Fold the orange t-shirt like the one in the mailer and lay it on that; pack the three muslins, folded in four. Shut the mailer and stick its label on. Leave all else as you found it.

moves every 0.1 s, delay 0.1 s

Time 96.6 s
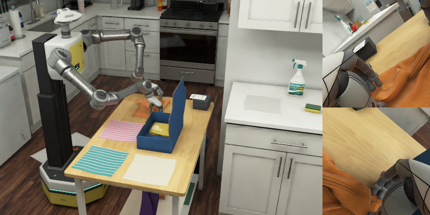C527 R486809825480598505595521476028t515527634i524570635m506572635r489574632e399756776 L489805880527596493407528524030t515472634i524426635m507426635r489426631e449699948

Rt502520494i499487497m500493498r500491500
Rt500509498i500494499m500496499r500493500
Rt498497502i501501501m500499501r500494500
Rt498493503
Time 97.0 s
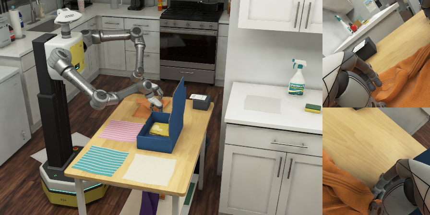C527 R487809825479598505595521476006t517541631i524561633m506566634r489564632e399756776 L489805880527596493407528524030t515472634i524426635m507426635r489426631e449699948

R499497500501499499500t498493502i500502501r500497500 L499498500
R498495500502498498500i500501501m500499500r500497500 L499496500500501501500
R498493500503497497500 L499494500500502502500
R497492499504496497500t499498501 L499492500501503503500
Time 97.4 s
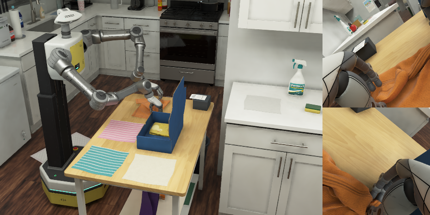C527 R486808825482598507596519479014t516534633i524563634m506565635r489560632e398757774 L489804880525596493407526525030t515472634i524426635m507426635r489426631e449698949

R497491499505495496500 L498490500501504504500
R497490499505494495500m500500501 L498489500501504504500
R497489499505494495500i500500501r500499500 L499489500502504504500
R497489499506494495500m500499500 L499490501502504504500
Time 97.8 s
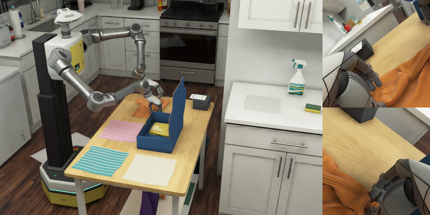C527 R486804825487598513598514488015t516533634i524563635m506565635r489560632e394757769 L488800880520598494407521531030t515472634i524426635m507426635r489426631e448691949

R496490500506494495500r500498500 L499489501501504504500
R497490500505495496500i500499500 L499490500501503503500
R497491500504496497500i500505500m500504500r500509499 L499491500501502503500
R498494499504497497500t499497500i500509500m500507500r500509499 L498494500501502503500
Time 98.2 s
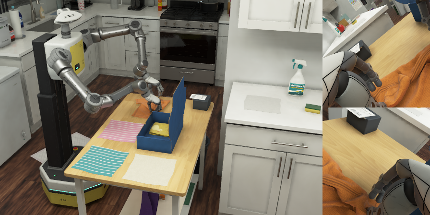C527 R485800825492598519600508497017t516532634i524565635m506567635r489563631e391757765 L488796880514599495408515536030t515472634i524426635m507426635r489426631e447686949

R498496500t499495500i500510500m500508500r500513500 L499496500
R499498500501499499500r500509500
Rr500506500 L499499501
R499499500
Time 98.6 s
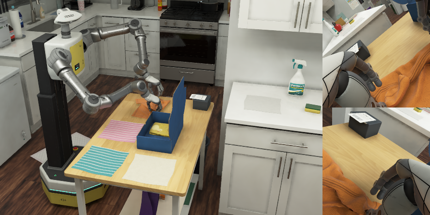C527 R485800825494598521600507498029t515528634i524573635m506573635r489574631e389757764 L488796880513599495408514536030t515472634i524426635m507426635r489426631e447684949

hold
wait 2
R499499501501499500500 L499500496500502500500t500497500i500502500m500502500r500502500
R499499501502498500500 L499501491500504501500t501494500i500505500m500505500r500505500
R499499500504497500500 L500502485500507502500r500505500
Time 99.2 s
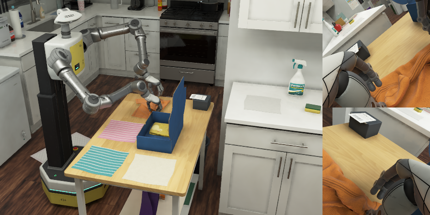C527 R485799825493597522600507499029t515528634i524573635m506573635r489574631e389757763 L488796878513599495409514538027t515470634i524427635m507427635r489427631e447684948

R499498499505496499500 L500502481500508503500t501496500i500505500m500505500r500504500e503499478
R498498499505496499500 L500502478500509503500t500496499m500501500e502496476
R498499499505496499500 L499502476500510503500t501488496i500507498m500503499
R498499500506495499500 L499504476500510503500t500499500i500501500m500501500r500501500
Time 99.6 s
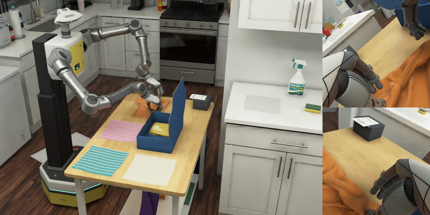C527 R485799825493596528600506505029t515528634i524573635m506573635r489574631e387757761 L488798870508600494413510549015t516464634i524433635m507432635r489432631e448683939

R499499500506495499500 L500503476500510503500t500495499i500503499m500502500
R498499500506495499500 L500504477500510503500t500492497i499505498m500503499
R498499500506495499500 L500503476500510504500t499505501i500498500m500500501
R499498500506495499500 L500503476500510504500i501496502m500499501
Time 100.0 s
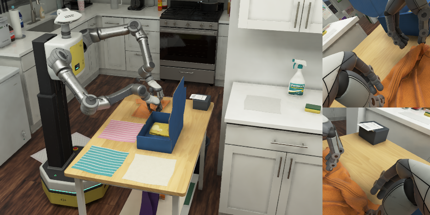C527 R484799825492593535599504513029t515528634i524573635m506573635r489574631e386757759 L488800860502600493421505561002t518455631i524439633m507435634r489433631e448681925

R499498500506496499500 L500503476500510503500
R499498500506496500500 L500503478500509502500
R498499500505496500500 L500502480500508502500
R499498501504497499500 L500501485500507502500
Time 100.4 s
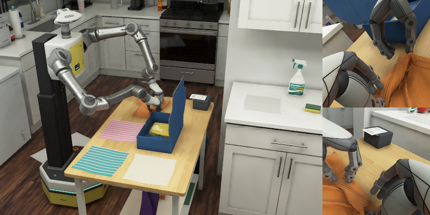C527 R484799825489590543598502521029t515528634i524573635m506573635r489574631e385757758 L489802848495600494432501573015t516465634i525434636m507434636r489433631e444680905

R499499501503498499500 L499501489500505502500
L499500495
hold
R499498501
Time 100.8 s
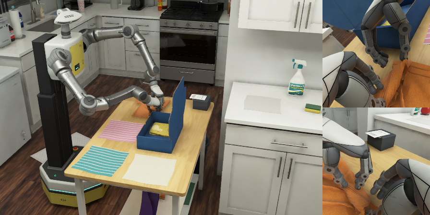C527 R484799825489588546597500522029t515528634i524573635m506573635r489574631e385757758 L489802845493600494435500576016t516465634i525434636m507434636r489433631e442680898

hold
hold
R499499501
hold
R499499502 L498500502
